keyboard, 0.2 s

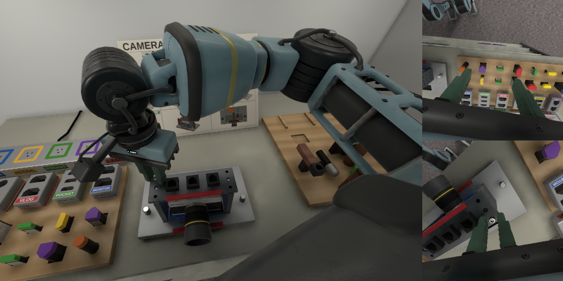R -116 320 202, 1 100 0, -97 1 24, 17. L -350 197 11, 0 100 0, -100 0 -3, 70. Base. Head -27 47. Camera 467, 0 73 69, 100 0 0

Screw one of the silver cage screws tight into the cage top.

R> q26
